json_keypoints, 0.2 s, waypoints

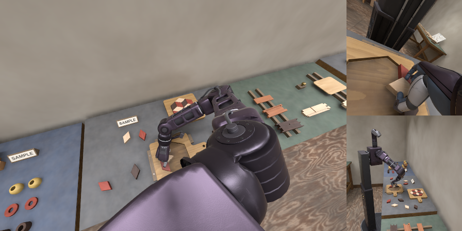R 248 -124 29, -4 -3 -100, -62 79 0, 22, tips 14 15 91, 14 61 92, 5 38 53, -8 35 47, -18 35 43. Base. Head -40 57. Camera 104 -48 703, 41 -34 -84, -64 -77 0
{"arm": {"points": [252.6, -120.4, 148.8, 261.0, -140.8, 29.0, 235.3, -108.1, 28.9], "thumb": [14.4, 15.3, 91.1], "index": [13.7, 61.1, 91.9], "middle": [5.2, 37.8, 53.0], "ring": [-8.1, 35.4, 46.9], "little": [-18.3, 35.2, 42.6]}, "base": [0.0, 0.0, 0.000], "head": [-0.698, 1.002]}

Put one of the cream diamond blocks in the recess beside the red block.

{"arm": {"points": [252.2, -120.5, 148.8, 262.2, -142.9, 29.0, 233.3, -106.1, 28.9], "thumb": [13.3, 11.1, 91.2], "index": [12.9, 66.1, 91.8], "middle": [5.2, 37.8, 52.9], "ring": [-8.3, 34.6, 47.6], "little": [-18.0, 34.8, 43.3]}, "base": [0.6, 0.7, 0.001], "head": [-0.697, 1.001]}
